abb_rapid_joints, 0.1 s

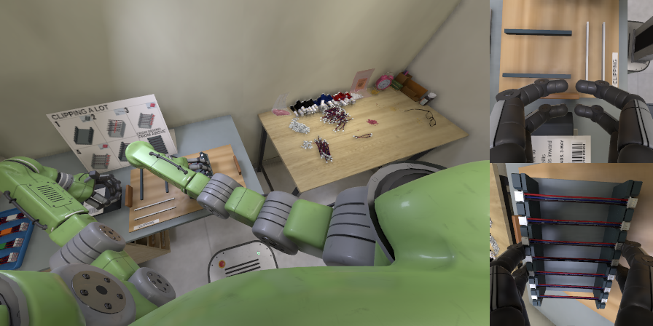R joints -47 42 20 33 91 153 57, 490 101 74, 4 -52 -85, -15 84 -52, 112, tips 18 -62 148, 18 66 147, -18 63 147, -18 -65 147. L joints 40 1 76 28 128 165 77, 456 402 120, 3 -43 -90, -100 -7 0, 8, tips 18 12 131, 18 -12 130, -18 -12 130, -18 12 131. Torso joints 693. Base. Camera 103 -14 725, 51 -14 -85, -25 -97 0
T_ROB_R: MoveAbsJ [-47.2,41.8,19.6,32.7,90.9,152.7,57.3], vmax, fine, tool0;
T_ROB_R: g_MoveTo 112.1;
T_ROB_R: Set_thumb [17.9,-61.8,147.7];
T_ROB_R: Set_index [18.4,66.3,147.0];
T_ROB_R: Set_middle [-18.4,63.1,146.7];
T_ROB_R: Set_ring [-18.4,-64.8,147.1];
T_ROB_L: MoveAbsJ [40.5,0.9,75.6,28.2,127.9,165.2,76.6], vmax, fine, tool0;
T_ROB_L: g_MoveTo 8.3;
T_ROB_L: Set_thumb [18.4,12.2,130.6];
T_ROB_L: Set_index [18.4,-12.1,130.5];
T_ROB_L: Set_middle [-18.4,-12.1,130.4];
T_ROB_L: Set_ring [-18.4,12.3,130.8];
Set_torso [692.7];
Set_base [0.0,0.0,0.0];

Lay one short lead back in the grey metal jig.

T_ROB_R: MoveAbsJ [-48.2,45.9,16.7,29.2,89.3,152.7,58.4], vmax, fine, tool0;
T_ROB_R: g_MoveTo 97.2;
T_ROB_R: Set_thumb [18.2,-31.6,148.4];
T_ROB_R: Set_index [18.4,17.0,147.1];
T_ROB_R: Set_middle [-18.4,12.6,143.0];
T_ROB_R: Set_ring [-18.4,-17.5,146.9];
T_ROB_L: MoveAbsJ [40.5,0.6,75.8,28.3,128.0,165.2,76.6], vmax, fine, tool0;
T_ROB_L: Set_thumb [18.4,11.6,130.8];
T_ROB_L: Set_index [18.4,-12.0,130.7];
T_ROB_L: Set_middle [-18.4,-11.3,130.4];
T_ROB_L: Set_ring [-18.4,12.5,130.8];
